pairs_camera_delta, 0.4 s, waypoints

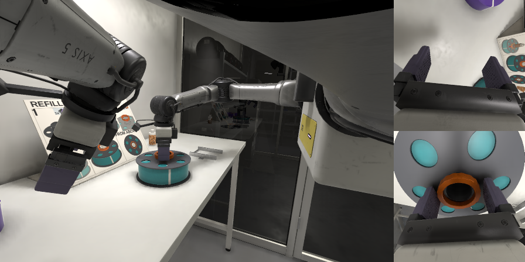R -122 82 685, -4 98 20, -16 -20 97, 79. L -215 47 298, -56 78 26, -36 -52 78, 94. Base. Camera 304, 4 -98 -19

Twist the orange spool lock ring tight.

R: position x=+1 y=+1 z=-2 rotation rx=+2.1 ry=-54.8 rz=-11.0 | L: position x=+0 y=+1 z=+0 | base forward=+0 left=+0 turn_left=+0.0
